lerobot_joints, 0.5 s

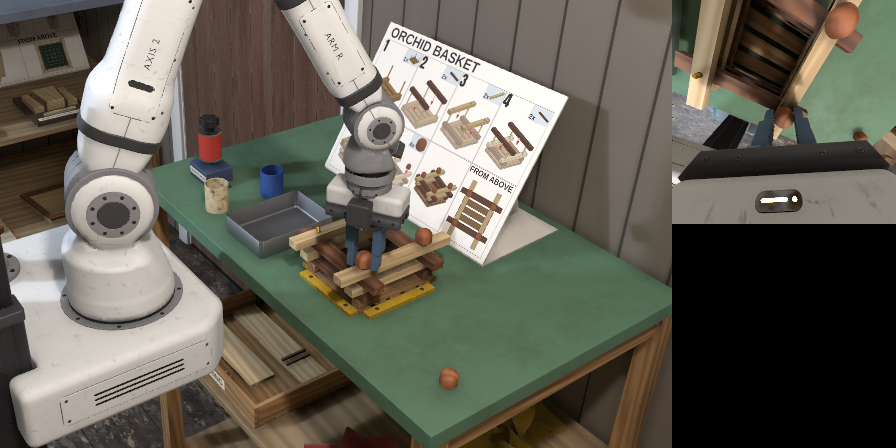R joints 22 14 136 -1 29 -54, 383 -129 93, -1 0 -100, 54 -84 0, 26. Torso joints 492. Base. Camera -320 -975 828, 52 68 -53, 81 -59 3
{"j1.pos": 21.6, "j2.pos": 14.4, "j3.pos": 136.4, "j4.pos": -0.6, "j5.pos": 29.5, "j6.pos": -53.6, "grip.pos": 23, "t1.pos": 492.5, "forward.pos": 0.0, "left.pos": 0.0, "turn_left.pos": 0.0}

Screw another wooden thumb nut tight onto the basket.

{"j1.pos": 21.6, "j2.pos": 14.3, "j3.pos": 136.3, "j4.pos": -0.4, "j5.pos": 29.8, "j6.pos": -36.8, "grip.pos": 0, "t1.pos": 492.5, "forward.pos": 0.1, "left.pos": 0.0, "turn_left.pos": 0.0}
